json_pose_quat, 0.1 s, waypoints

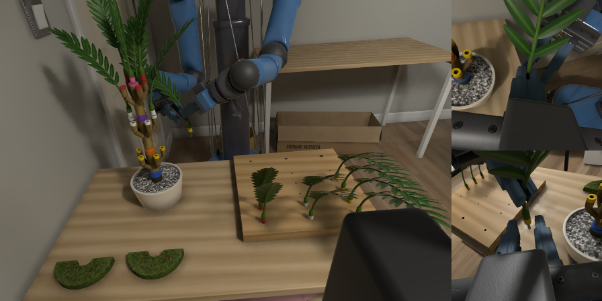R 492 -240 896, 78 52 -34, 56 -83 0, 22. L 523 -221 928, -41 -73 -55, -87 49 1, 4. Base. Camera 1266 -165 1264, -84 6 -55, 11 99 -6
{"right": {"position": [0.492, -0.240, 0.896], "rotation": [0.167, -0.783, -0.238, -0.549], "gripper": 0.022}, "left": {"position": [0.523, -0.221, 0.928], "rotation": [0.411, 0.447, -0.758, 0.238], "gripper": 0.004}, "base": [0.000, 0.000, 0.000]}

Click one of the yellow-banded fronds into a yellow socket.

{"right": {"position": [0.503, -0.231, 0.891], "rotation": [0.166, -0.784, -0.237, -0.549]}, "left": {"position": [0.522, -0.220, 0.928], "rotation": [0.410, 0.449, -0.757, 0.240], "gripper": 0.000}, "base": [0.000, 0.000, -0.001]}
